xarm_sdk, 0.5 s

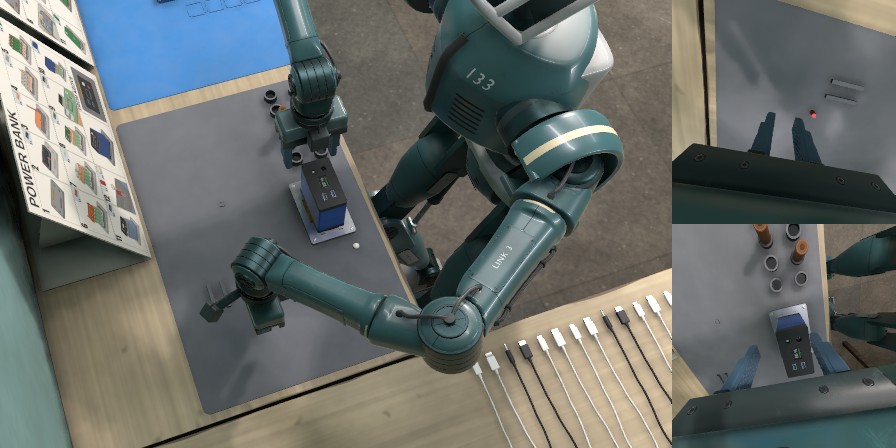R 347 -40 137, -1 0 -100, -100 0 1, 70. L 512 187 52, 0 1 -100, 0 -100 -1, 25. Base. Camera 662 723 1432, -21 -42 -88, -93 35 6
right.set_servo_cartesian([347.0, -39.8, 137.4, 179.7, 0.1, -90.2])
right.set_gripper_position(542)
left.set_servo_cartesian([512.5, 186.9, 52.4, -179.5, 0.1, 0.2])
left.set_gripper_position(194)
base.move(0.0, 0.0, 0.0)

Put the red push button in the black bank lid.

right.set_servo_cartesian([386.8, -170.3, 166.4, 179.6, 0.0, -90.1])
left.set_servo_cartesian([520.8, 146.8, 43.9, -179.5, 0.1, 0.2])
